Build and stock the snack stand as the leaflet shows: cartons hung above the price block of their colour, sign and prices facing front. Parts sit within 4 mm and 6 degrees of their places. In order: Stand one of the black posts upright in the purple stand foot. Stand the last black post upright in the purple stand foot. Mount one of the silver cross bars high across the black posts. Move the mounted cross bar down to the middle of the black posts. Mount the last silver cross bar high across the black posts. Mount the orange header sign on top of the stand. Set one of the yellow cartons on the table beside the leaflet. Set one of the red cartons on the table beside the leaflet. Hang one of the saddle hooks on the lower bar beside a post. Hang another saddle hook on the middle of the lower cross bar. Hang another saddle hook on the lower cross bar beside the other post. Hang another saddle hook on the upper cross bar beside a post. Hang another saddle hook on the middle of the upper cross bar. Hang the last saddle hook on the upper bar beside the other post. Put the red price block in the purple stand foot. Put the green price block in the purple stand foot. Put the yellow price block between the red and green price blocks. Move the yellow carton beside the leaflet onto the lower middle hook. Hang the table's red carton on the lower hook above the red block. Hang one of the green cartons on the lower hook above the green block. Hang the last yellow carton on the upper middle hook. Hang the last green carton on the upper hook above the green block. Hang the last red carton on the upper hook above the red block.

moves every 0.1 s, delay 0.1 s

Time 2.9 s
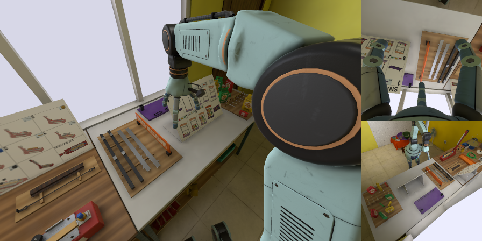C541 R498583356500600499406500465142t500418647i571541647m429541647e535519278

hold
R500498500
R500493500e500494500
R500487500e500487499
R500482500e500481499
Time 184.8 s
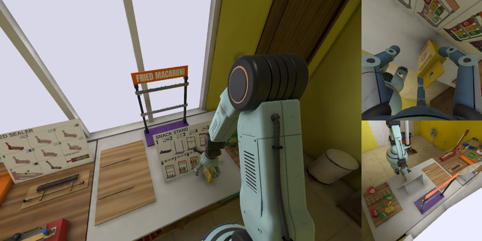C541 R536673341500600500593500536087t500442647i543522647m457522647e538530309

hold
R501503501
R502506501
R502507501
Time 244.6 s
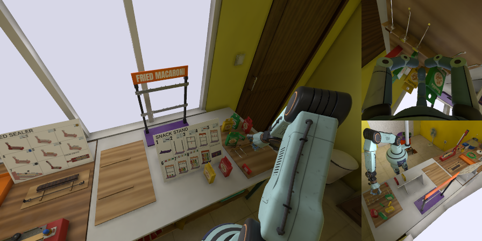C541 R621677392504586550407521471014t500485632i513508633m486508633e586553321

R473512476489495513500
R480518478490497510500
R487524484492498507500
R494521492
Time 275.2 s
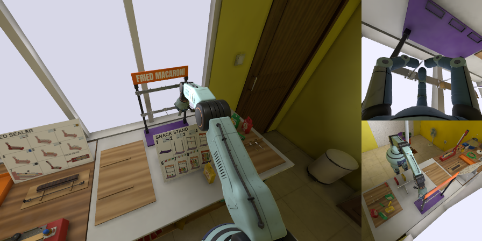C541 R499650443485593532405496468013t500485632i513507632m488508632e527574340

R500499499
R500496498
R502491495
R505487489
R512485481500501498500
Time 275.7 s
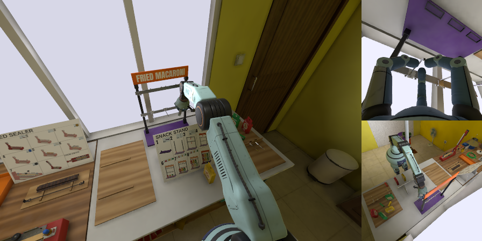C541 R500648442485593532405496468013t500485632i513507632m487507633e527571339

R522487472499501496500
R535491474500501493500
R550495485503502488500
R559498498505503485500
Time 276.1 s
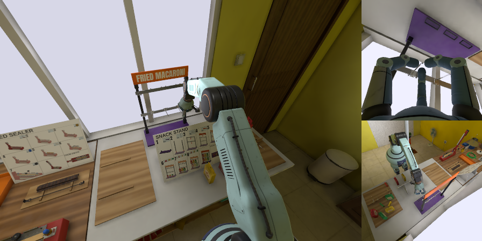C541 R509643433491594533405502469013t500485632i513507632m487507633e530555332

R561498509508504485500
R562499515510503485500
R562499517510502486500
R563501518510502487500
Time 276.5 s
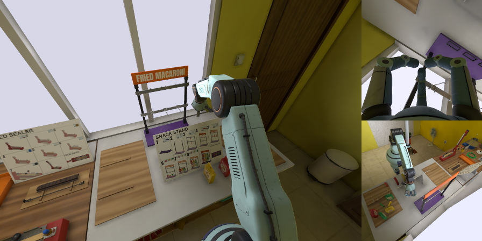C541 R535642435512589543406524475013t500485632i513507632m487507633e536550329

R563502518511501489500
R562503517511500490500
R561505514511500492500
R557508511510499494500
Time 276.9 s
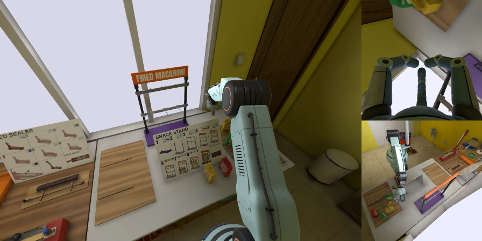C541 R563642442526579556412542481013t500485632i513507632m487507633e545551331

R554510508508498496500
R550512504507497498500
R548514501506496500500
R547515496505496502500
